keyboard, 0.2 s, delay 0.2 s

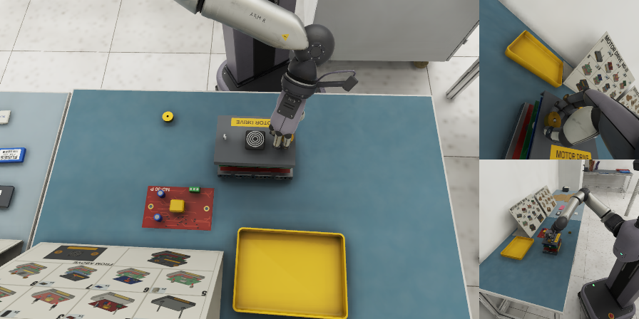R 69 653 304, 0 100 1, -49 1 -87, 20, tips 12 22 104, 21 55 106, 5 55 105, -8 34 49. Base. Camera 775, -4 93 36, 100 5 0

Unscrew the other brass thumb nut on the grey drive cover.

> q22 x15
